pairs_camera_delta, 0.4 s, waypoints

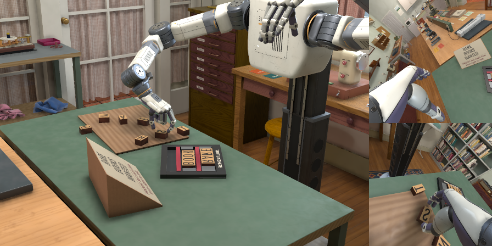R -88 16 1821, -1 93 38, 94 14 -33, 51, tips 15 14 125, 24 80 125, 6 80 126, -10 40 66, -21 40 59. L 243 -226 1224, -1 93 37, 80 -22 56, 96, tips 15 12 123, 21 -106 124, 4 -106 125, -13 -107 122, -28 -104 102. Base. Camera 744, 1 -93 -37

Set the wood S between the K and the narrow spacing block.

R: position x=+0 y=+16 z=+5 rotation rx=-0.3 ry=+0.1 rz=-0.1 grip=-12 thumb thumb_x=+0 thumb_y=+7 thumb_z=+0 index index_x=+0 index_y=-5 index_z=+0 middle middle_x=+0 middle_y=-7 middle_z=+0 ring ring_x=+0 ring_y=+0 ring_z=+0 little little_x=-1 little_y=+0 little_z=+0 | L: position x=+0 y=+0 z=+0 | base forward=+0 left=+0 turn_left=+0.0
